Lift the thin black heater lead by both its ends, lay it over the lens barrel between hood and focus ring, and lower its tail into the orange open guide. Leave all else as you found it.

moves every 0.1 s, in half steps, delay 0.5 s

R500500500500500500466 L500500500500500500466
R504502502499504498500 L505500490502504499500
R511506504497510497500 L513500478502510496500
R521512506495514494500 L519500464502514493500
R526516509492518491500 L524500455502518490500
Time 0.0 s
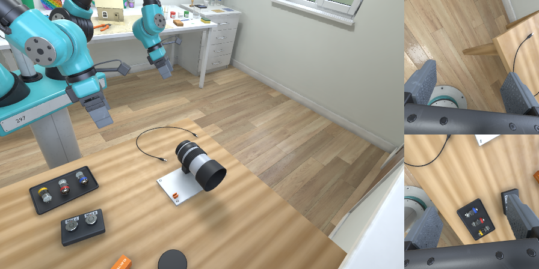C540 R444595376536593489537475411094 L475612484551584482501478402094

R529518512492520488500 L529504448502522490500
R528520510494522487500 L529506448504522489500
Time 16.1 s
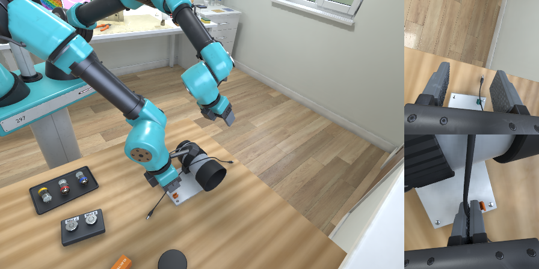C540 R495640356538592507553484416002 L531613411554581524569474432060

R530494492517506474500
R530496503517506474500
R524502509516506476500
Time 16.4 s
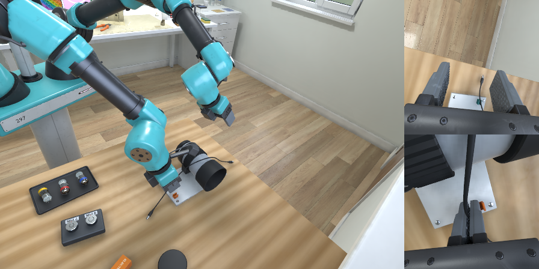C540 R495640356538592507553484416002 L531613411554581524569474432060

R518506511516504476500
R512506511516504476500
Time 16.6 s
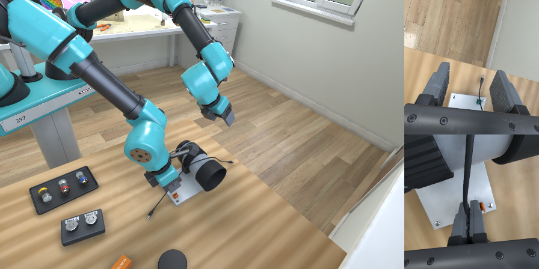C540 R496639356541591508552484416002 L531613411554581524569474432060

R508506506516504476500
R505506503517504477500
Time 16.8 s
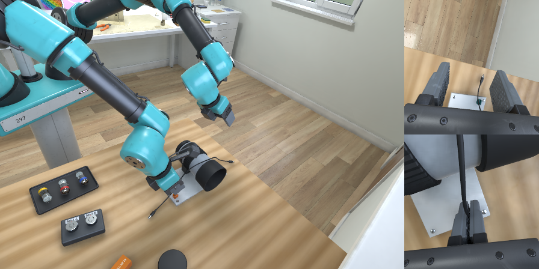C540 R499638355550586512548485414002 L531613411554581524569474432060

R504504502517504477500
R501504502516504478500
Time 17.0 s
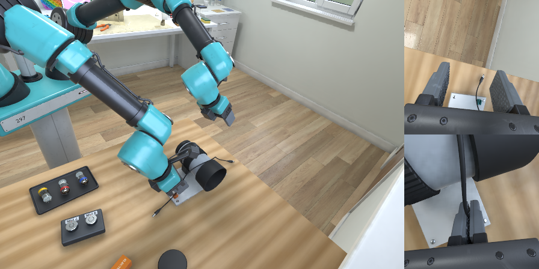C540 R502639356558580516544486412002 L531613411554581524569474432060

R499502498511504482500
R499502498506502489500
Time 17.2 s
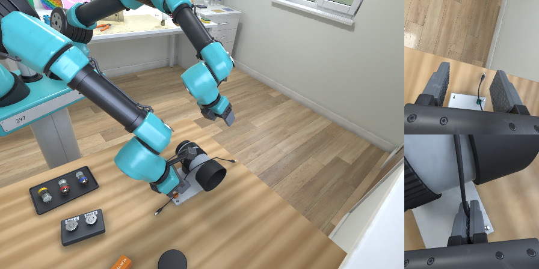C540 R503639357565573519541487410002 L531613411554581523569474432060

hold
hold
